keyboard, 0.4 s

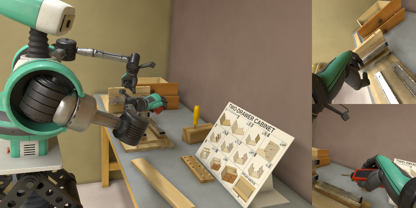R 28 443 1384, 28 65 71, 72 -63 28, 36, tips 14 19 125, 21 69 125, 4 69 125, -13 70 122, -29 65 109. L -107 427 1550, 2 100 1, 30 0 -95, 10, tips 17 -28 106, 18 -63 107, 6 -43 73, -10 -40 65, -21 -39 59. Base. Camera 646, 2 30 95, 100 -5 0

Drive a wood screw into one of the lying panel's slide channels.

R> x15 L> f91 s1 k1 e1 j1 x5 thumb 0 -2 0 index 0 2 0 little -1 0 0
